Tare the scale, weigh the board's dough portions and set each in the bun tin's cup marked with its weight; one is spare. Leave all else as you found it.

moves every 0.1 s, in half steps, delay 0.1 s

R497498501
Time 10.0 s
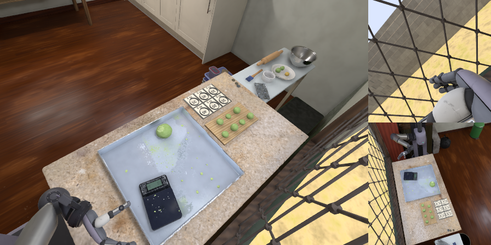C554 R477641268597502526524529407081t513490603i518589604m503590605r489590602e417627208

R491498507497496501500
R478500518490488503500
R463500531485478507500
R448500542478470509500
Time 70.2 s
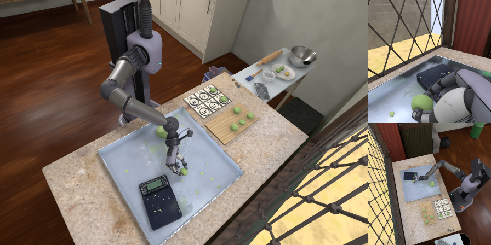C554 R515691323562566458443500418011t512521605i513555605m505536561r492534555e436650396

R417506390498526499500
R420514393498526499500
R432536413498522499500
R452556435498516499500
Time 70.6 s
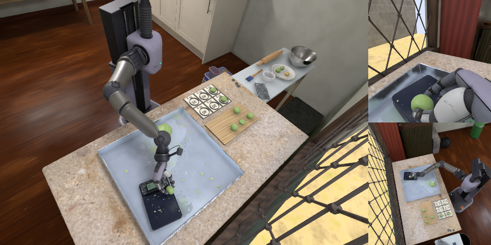C554 R502693304555566449432500427011t512521605i513555605m505536561r492534555e439652395

R471560463
R487552482
R495534496t500498500i500503500m500500501
R499520502t500492500i499510500
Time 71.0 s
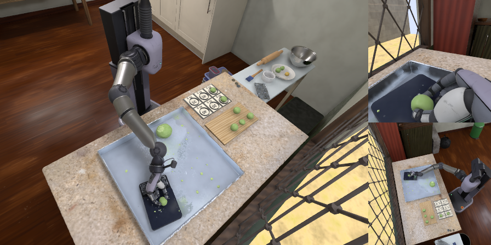C554 R497702298553566446428500430012t512521605i513555605m505536561r492534555e444655394

R499508502t500488500i500514500m500500501r500500501
R499500504t500489500i500512500
R493490508
R488480515
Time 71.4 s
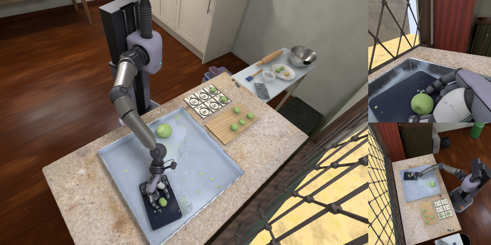C554 R497704298553565446428500430030t512510605i513569605m505536562r492534555e445656394

R485474518
R487476518
R491484514
R495490509
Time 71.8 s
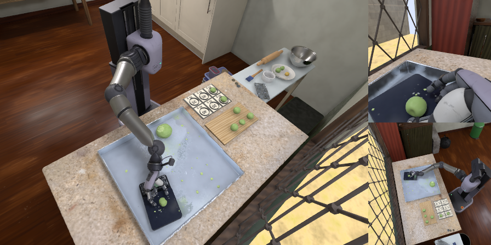C554 R495701300553565446428500430032t512508605i513570605m505536562r492534556e440655394

hold
hold
hold
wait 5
R504506495
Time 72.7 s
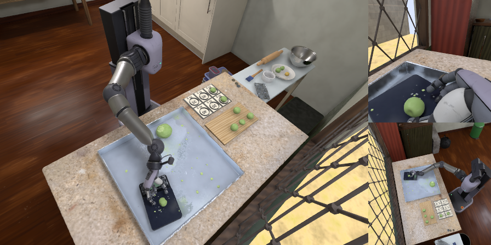C554 R495700301553565446428500430032t512508605i513570605m505536562r492534556e438655395

R511514489
R515518484
R516518485t500504500i500496500
R513514488t500512500i500488500
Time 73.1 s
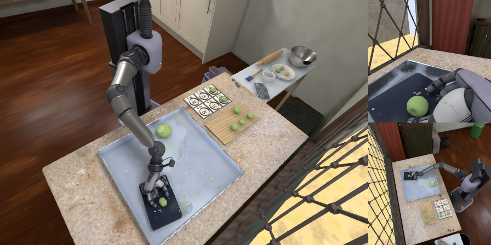C554 R496702299553566446428500430032t512508605i513570605m505536562r492534556e442655394

Ri500488500
Rt500511500i500492500
R502500501t500504500i500495500
Rt500500499i500498500
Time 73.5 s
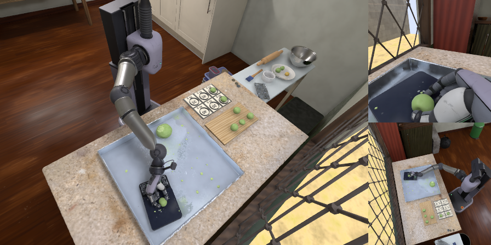C554 R497704297553565446428500430014t512520605i513558605m505536562r492534556e445656394

Rt500501499i500497499r500500499
Rt500502500i500499500r500499500
R499492502t500502500i500498500r500500499
R499470502m500500499
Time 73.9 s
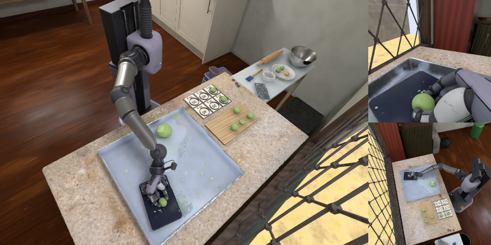C554 R498704297553565446428500430013t512521605i513556605m505536562r492533555e446656394

R499444502t500502500i500497500
R499428502r500500499
R499430504t500502499m500500499
R499450504t500503499i500498499
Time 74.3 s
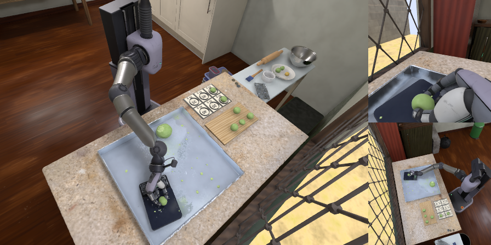C554 R497696297553565446428500430011t512522605i513555606m505536561r492534554e444654394

hold
Rt500502500
R501494503i500498500
hold
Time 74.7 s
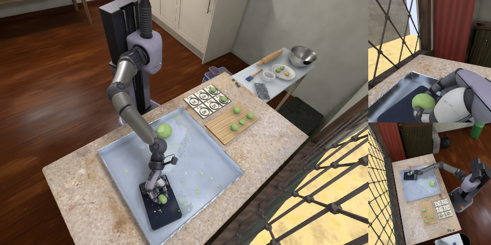C554 R497692297552566446428500430009t512523604i513554605m505536560r492534554e443652395

hold
hold
R515496523500496500500
R531494548500490500500
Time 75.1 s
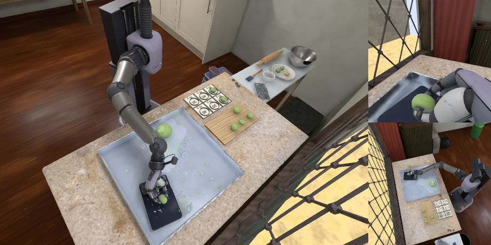C554 R498692297553566446428500430009t512524604i513554605m505536560r492534554e443652395

R550494577500484500500i500499500m500500501
R563494599499478502500
R574494611499476502500e464500504
R578494617501474503500
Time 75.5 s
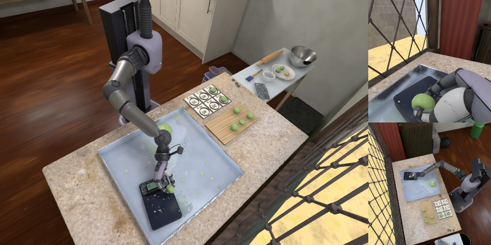C554 R506691309557566451435499424008t512524604i513554606m505536561r492534554e439651395

R580494618502472501500r500500501
R578496617502472501500
R579496619500472500500
R579496619500472500500
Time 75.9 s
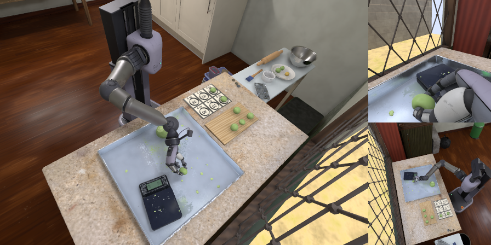C554 R519691328563566460447499415008t512524604i513554606m505536561r492534555e436650395

R579498619499472502500
R580498618501474503500
R580498618502474501500
R580498618502472501500
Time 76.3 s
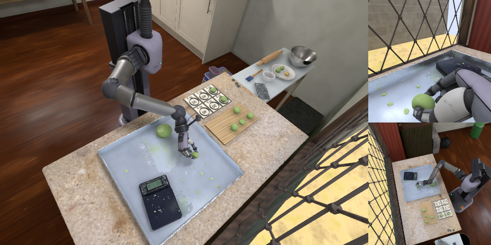C554 R532690347568567469460499408008t512524604i513554606m505536561r492534555e438648396

R579500619502472501500e544484504
R577500619501472503500e552484504
R579500619501474503500e557484507
R580498618499474502500
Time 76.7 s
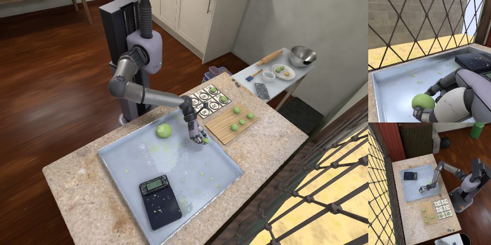C554 R545691366571568481474499403008t512524604i513554606m505536561r492534555e446645396

R580498618500472500500
R580500618500472500500
R580502618502472501500
R579506619502474501500
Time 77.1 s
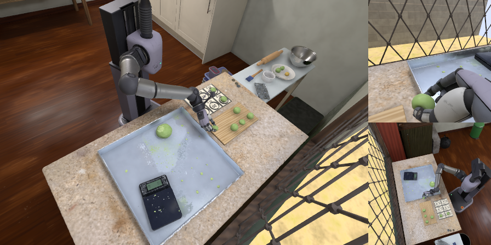C554 R558691385573568491489499401008t512524604i513554606m505536561r492534555e456642398

R579512619501474503500
R580518618500474500500e582500531
R579528615499474502500e585510534
R577540608500474500500e585520536
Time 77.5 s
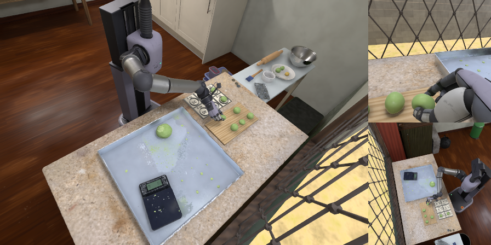C554 R571693404573569502503500400008t512524604i513554606m505536561r492534555e470640403

R569558584500480500500e577532533
R559572559e568540530
R539570532500494500500e550542521
R520558516
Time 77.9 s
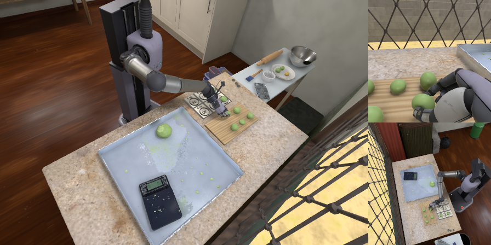C554 R582703417572569510513500401008t512524604i513554606m505536561r492534555e483644408

R506538507t500498500i500502500
R501520503t500492500i500508500m500500501
Rt500489500i500512500r500500501
R499502502
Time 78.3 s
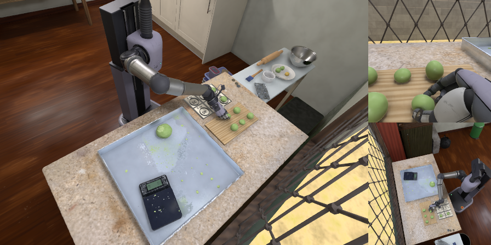C554 R584709418572569510514500401015t512520604i513558606m505536562r492534555e487648410

hold
hold
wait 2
R497472501t500493500i500507500
R493444497
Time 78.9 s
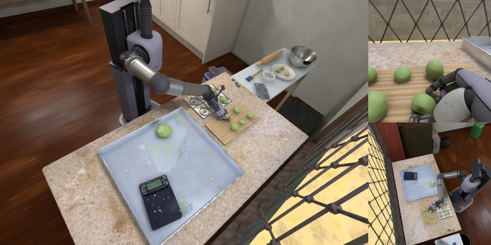C554 R584709418572569510514500401025t512513604i513566606m505536562r492534556e487649410

R485412484500502500500t500494500i500506500
R477400464501506498500
R473420430501512498500
R470452403501516498500
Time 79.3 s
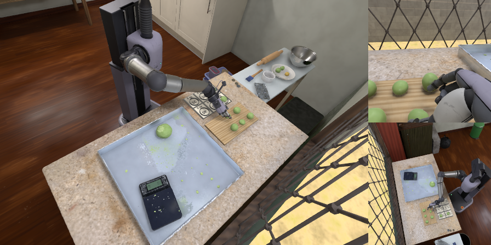C554 R582698416572569509513500401036t512506604i513573606m505536562r492534556e482643408

R473480402499516497500e457504473
R480492418499512497500
R487498450499508497500
R494498476
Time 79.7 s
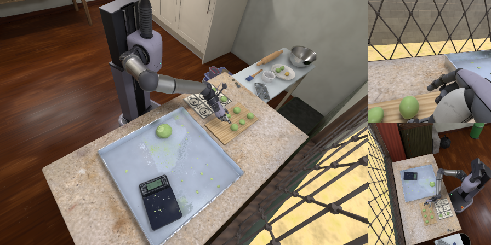C554 R577692401573568504505500400036t512506604i513573606m505536562r492534556e475641404

hold
hold
hold
R516518502t501498500i500502500
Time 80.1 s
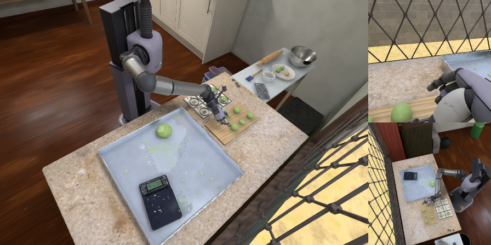C554 R577692398574567502503500400036t512506604i513573606m505536562r492534556e474642404

R533538504
R551562506t500498500
R560572505
R554566505
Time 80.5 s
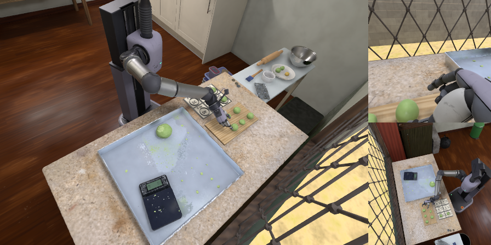C554 R582699398574567502503500400039t513504604i513575606m505536562r492534556e478644405

R541550505t500505500i500498500
R524530505t500512500i500490500
R514516503t500512500i500490500
Rt500510500i500490500
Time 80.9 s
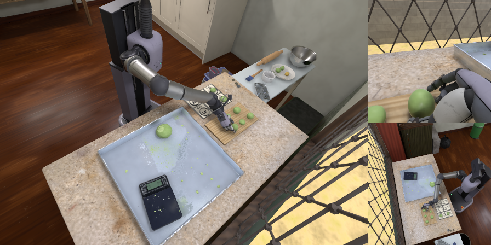C554 R589707398574567502503500400029t512511604i513569606m505536562r492534556e487650409

Rt500502500i500498500r500500499
Rt500502500i500498500m500500499r500500498
Rt500503499i500497499m500500498
Rr500500498
R499494502m500500498
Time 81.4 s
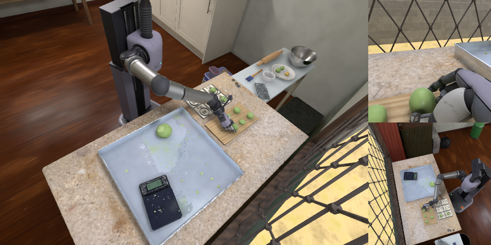C554 R589708398574567502503500400022t513516604i513564605m505536561r492534554e487651409

R499472502t500503500
R499446502
R499428504
R499428504i500498500
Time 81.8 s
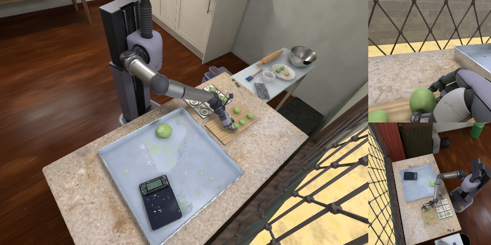C554 R589703398574567502503500400021t512517604i513563605m505536559r492534553e487649409

R499448504
hold
hold
Ri500497500
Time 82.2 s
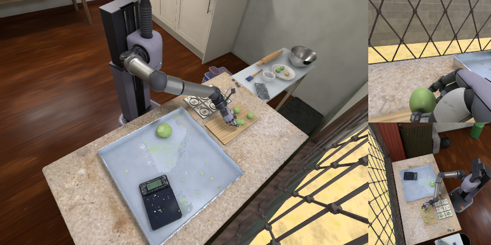C554 R589696398574567502503500400020t512517604i512564605m505536559r492534553e485645409

hold
Rt500503500
R490494492500502500500i501497500
R474490473500506500500
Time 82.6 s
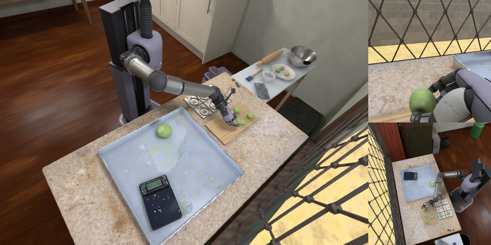C554 R589695398574567502503500400020t512517604i512563605m505536559r492534553e485645410

R453484450500512500500t501504500e459496474
R431480429500518500500i500497499e441496465
R417478413500522500500
R409480406500524500500i500496499
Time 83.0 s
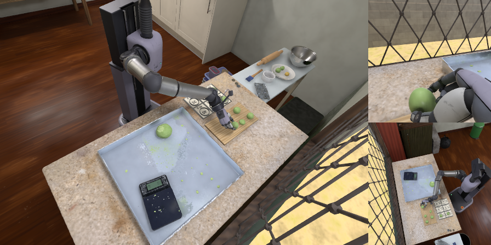C554 R581693389574567497496500400019t513518605i513562605m505536559r492534553e480644406

R406484403500524500500
R404488402500526500500t500503499
R405492400498526499500
R405494400498526499500
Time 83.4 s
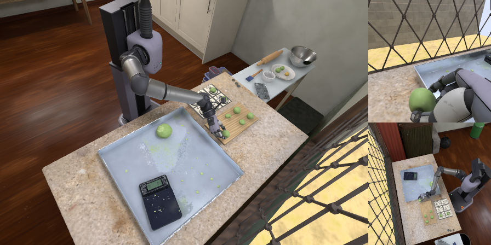C554 R566691373573567487483500402018t513518605i512562605m505536559r492534553e467643401

R405496400498524499500
R405498400500524500500
R405498400500526500500e435516486
R405498400500526500500e438522488
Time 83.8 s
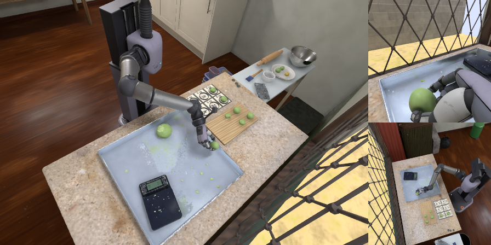C554 R551691356571567477469500405018t513518604i512562605m505536559r492534553e456644397

R405498400500526500500
R405498400498526499500
R405498400498526499500
R405498400498526499500
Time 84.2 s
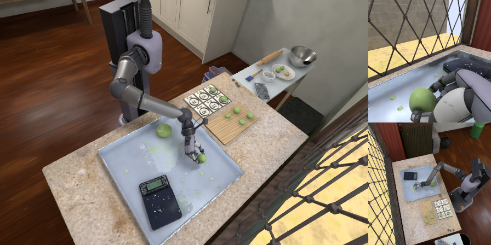C554 R535691339567566467456500410018t513518604i512562605m505536559r492534553e447647396

R405498400500524500500
R407498401500524500500
R405498400500526500500
R405498400498526499500
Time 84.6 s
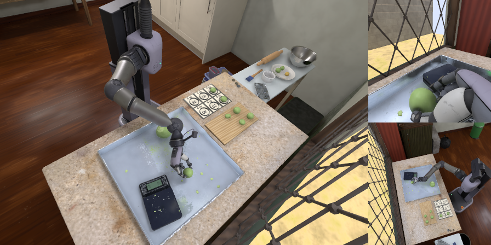C554 R520691322562566458444500417018t513518604i512562605m505536559r492534553e441649395

R405500400498526499500
R407504401498524499500
R416518411498522499500
R434542430498518499500
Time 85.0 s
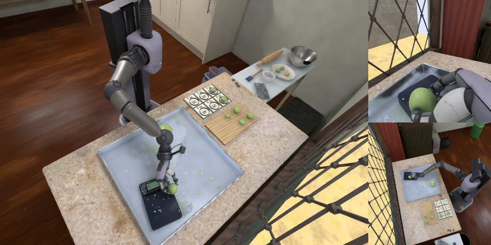C554 R505691306556566450433500426018t513518604i512562605m505536559r492534553e440651395

R457556456500512500500
R476556478500508500500
R490540492t500502500i500499500
R496524499t500495501i500504501m500500501r500500501
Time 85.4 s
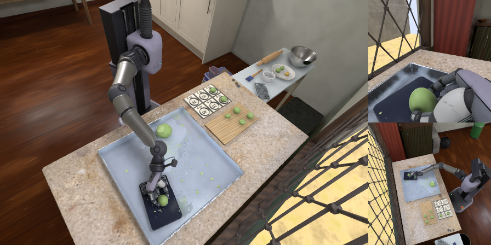C554 R498700298552566446428500430018t513518604i512562605m505536559r492534553e444654394

R497512501t500488500i500511500m500500503r500500502
Rt500487500i500511500r500500503
R496496505t500490499i500509499r500500502
R491486512t500495500i500504500
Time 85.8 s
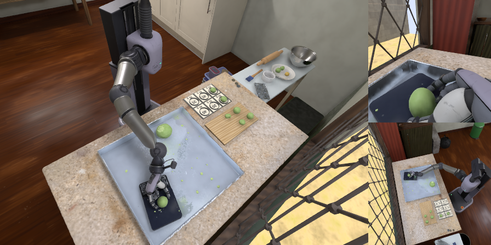C554 R497702298552566446428500431035t512506605i512573605m505536562r492534555e445655394

R487478518t500499500
R484474520
R487480517
hold
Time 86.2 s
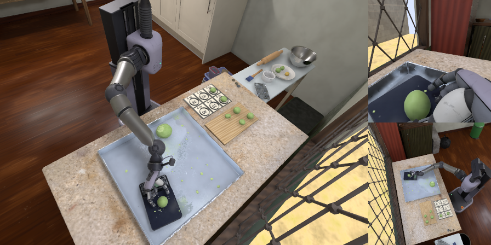C554 R495699300552566446428500431039t512504605i512575605m505536562r492534556e441654394

hold
hold
hold
R499496502
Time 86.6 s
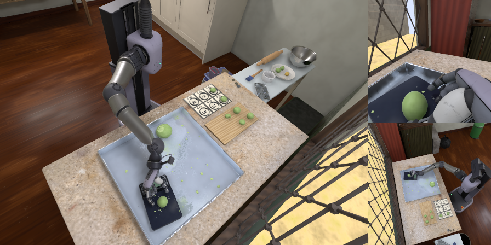C554 R495699301552566446428500431039t512504605i512575605m505536562r492534556e439654395

hold
hold
hold
hold
